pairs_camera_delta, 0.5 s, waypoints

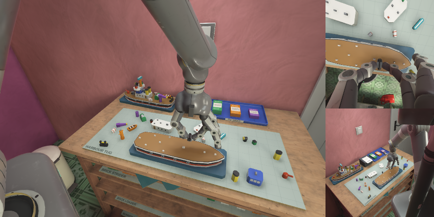R 98 92 580, 3 84 54, 97 10 -21, 12, tips 0 -19 175, 30 96 176, 0 16 178, -30 95 176. Base. Camera 505, -5 -85 -53

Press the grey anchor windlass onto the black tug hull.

position x=+53 y=+33 z=-11 rotation rx=+0.3 ry=+5.8 rz=+3.4 grip=-12 thumb thumb_x=+0 thumb_y=+8 thumb_z=-3 index index_x=+0 index_y=+0 index_z=+0 middle middle_x=+0 middle_y=-11 middle_z=-4 ring ring_x=+0 ring_y=+0 ring_z=+0 | base forward=+0 left=+0 turn_left=+0.0
